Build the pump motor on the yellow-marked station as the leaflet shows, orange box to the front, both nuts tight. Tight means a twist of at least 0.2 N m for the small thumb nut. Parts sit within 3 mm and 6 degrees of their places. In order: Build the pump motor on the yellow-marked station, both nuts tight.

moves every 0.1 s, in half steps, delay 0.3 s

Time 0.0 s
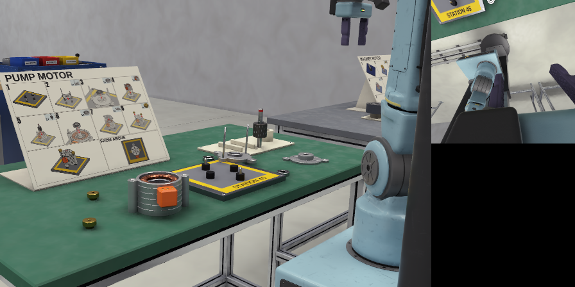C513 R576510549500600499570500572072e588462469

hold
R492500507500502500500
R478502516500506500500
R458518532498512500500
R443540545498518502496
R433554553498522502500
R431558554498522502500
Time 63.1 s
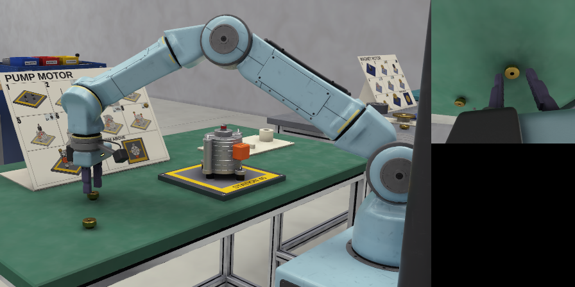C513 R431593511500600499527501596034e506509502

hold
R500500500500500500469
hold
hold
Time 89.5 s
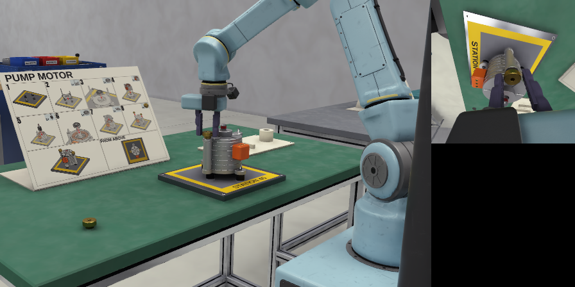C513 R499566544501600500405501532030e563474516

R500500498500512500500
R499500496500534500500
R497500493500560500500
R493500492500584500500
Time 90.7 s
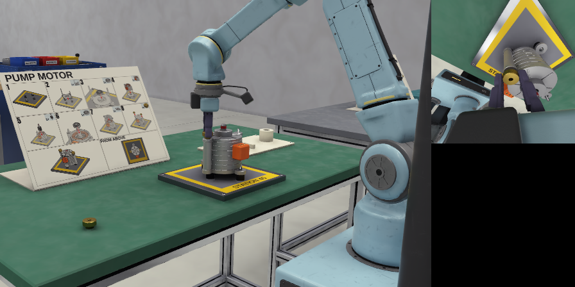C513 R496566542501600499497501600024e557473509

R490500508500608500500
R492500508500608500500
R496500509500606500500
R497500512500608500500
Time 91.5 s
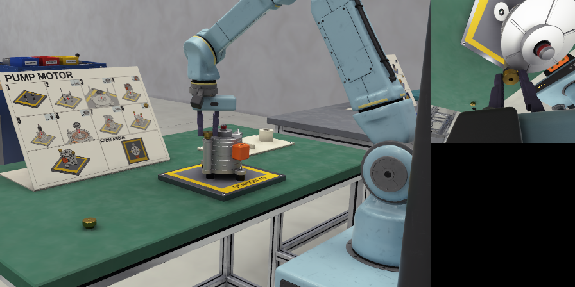C513 R493566546500600499600500497024e549474504

R508500508500612500500
R509500504500612500500e492500488
R512500503500614500500
R512500501500614500500
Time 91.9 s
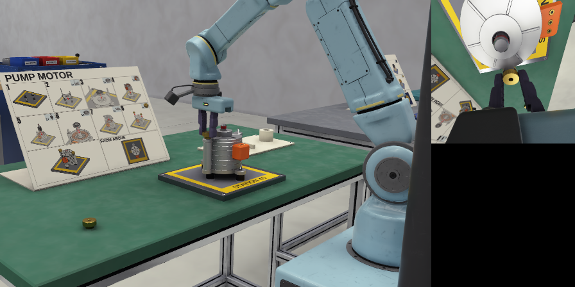C513 R494566548500600499562499422024e546474500

R511500496500610500500
R509500496500602500500
R507500495500582500500
R505500495500558500500
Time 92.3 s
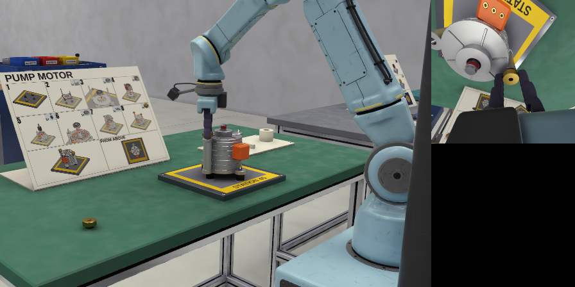C513 R496567548500600500482500402024e544474497

R502500498500528500500
hold
hold
R500500500500500500510
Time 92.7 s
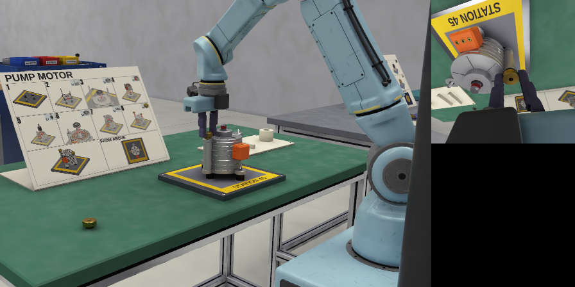C513 R498567547501600500427500432024e542474492

R500500500500500500509
hold
hold
R500500502500490500500
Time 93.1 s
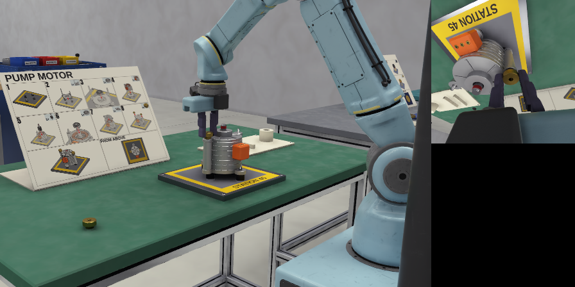C513 R498567547501600500425500434027e542474492

R501500506500466500500
R498500510500440500500
R492500508500414500500
R486500507500398500500
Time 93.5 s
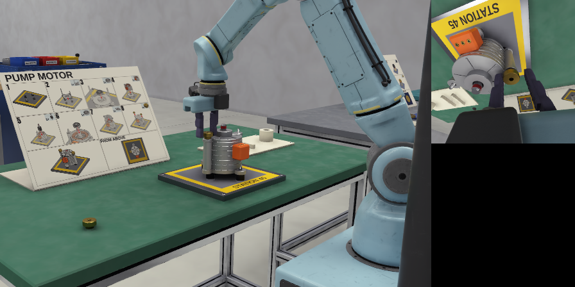C513 R498567548501600500430500429033e542474493

R485500505500390500500
R485500501500390500500
R485500495500386500500
R485500493500388500500
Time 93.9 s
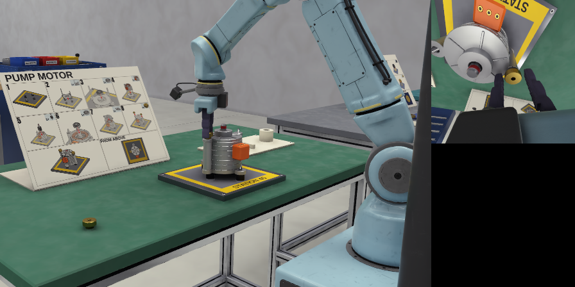C513 R496567550500600500490500401033e544474497

R486500489500386500500
R488500487500388498500
R493500486500388498500
R497500485500388500500
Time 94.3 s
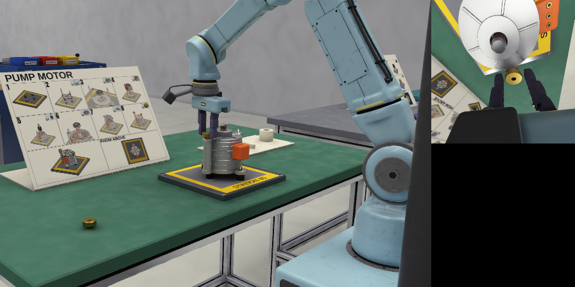C513 R493567548500600499569500428033e546475501

R501500484500388500500
R503500484500390500500
R505500485500390500500
R509500488500390500500
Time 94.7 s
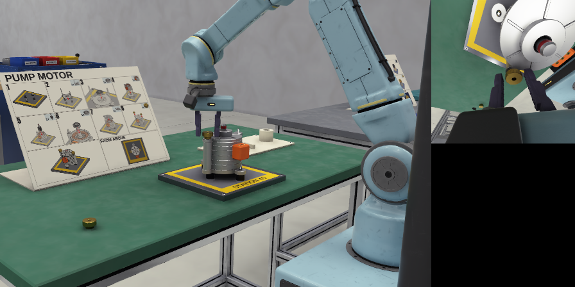C513 R492566545500600499600500506033e548474504

R510500490500392500500
R514500493500392500500
R515500495500394500500e525496518
R515500497500398500500
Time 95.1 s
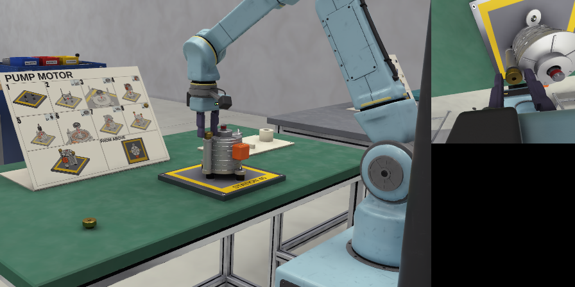C513 R493566542500600499562500578033e553473506

R514500501500400500500
R514500503500396500500
R513500507500396500500
R512500509500398500500
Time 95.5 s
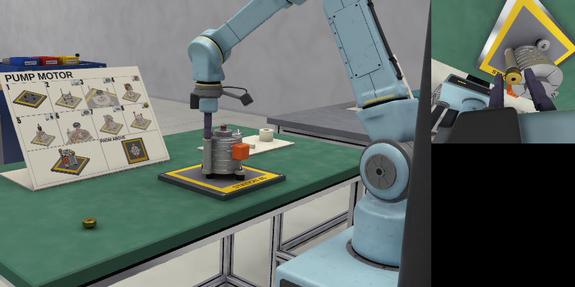C513 R496566541501600499487501599033e557473509

R510500510500406500500
R506500511500422500500
R500500508500448500497
R497500503500474500500
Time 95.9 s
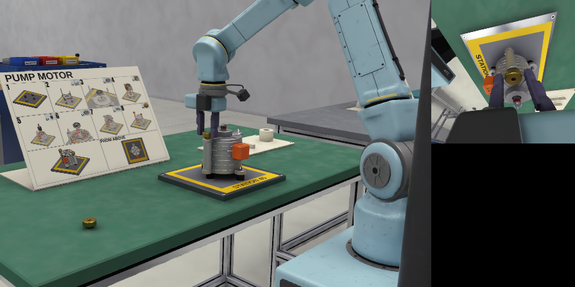C513 R499566543501600500421501561033e562473513

R495500503500494500487
hold
hold
R500500500500500500491
